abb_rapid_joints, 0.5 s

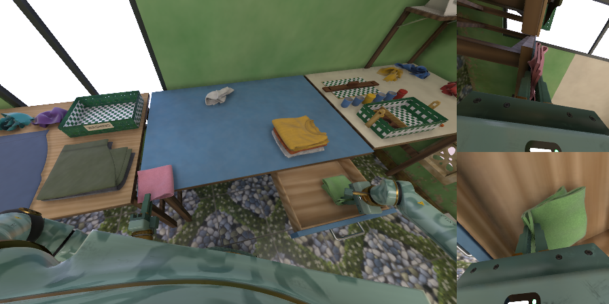R joints 16 56 -32 83 -140 66 -110, 420 -452 718, 20 6 -98, 95 21 21, 9. L joints 23 52 -108 100 -15 -138 99, 285 345 788, 95 30 -3, 3 0 100, 10. Torso joints 343. Base. Head 9 54. Camera 136 11 1369, 58 9 -81, 15 -99 0
T_ROB_R: MoveAbsJ [15.7,56.0,-31.7,82.6,-140.1,66.1,-109.7], vmax, fine, tool0;
T_ROB_R: g_MoveTo 9.2;
T_ROB_L: MoveAbsJ [23.5,51.6,-108.5,99.8,-14.6,-137.5,99.1], vmax, fine, tool0;
T_ROB_L: g_MoveTo 10.5;
Set_torso [343.1];
Set_base [0.0,0.0,0.0];
Set_head [8.7,54.4];

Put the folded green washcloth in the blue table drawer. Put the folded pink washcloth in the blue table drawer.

T_ROB_R: MoveAbsJ [17.9,57.3,-34.8,83.1,-141.6,71.8,-110.2], vmax, fine, tool0;
T_ROB_R: g_MoveTo 48.2;
T_ROB_L: MoveAbsJ [23.6,51.7,-108.5,99.9,-14.6,-137.4,99.1], vmax, fine, tool0;
T_ROB_L: g_MoveTo 5.6;
Set_base [-0.1,0.0,0.0];
